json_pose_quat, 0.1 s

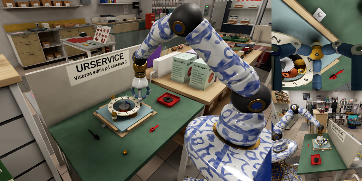R 534 51 66, 0 -1 -100, -98 -19 0, 23, tips 0 -19 130, 17 9 132, -17 11 133. Base. Camera 11 580 549, 63 -60 -49, -70 -72 -2
{"arm": {"position": [0.534, 0.051, 0.066], "rotation": [0.003, 0.772, -0.636, 0.003], "gripper": 0.023, "thumb": [0.000, -0.019, 0.130], "index": [0.017, 0.009, 0.132], "middle": [-0.017, 0.011, 0.133]}, "base": [0.000, 0.000, 0.000]}

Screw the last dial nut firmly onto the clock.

{"arm": {"position": [0.533, 0.050, 0.066], "rotation": [0.003, 0.871, -0.491, -0.002], "gripper": 0.029, "thumb": [0.000, -0.024, 0.130], "index": [0.021, 0.011, 0.132], "middle": [-0.021, 0.013, 0.132]}}
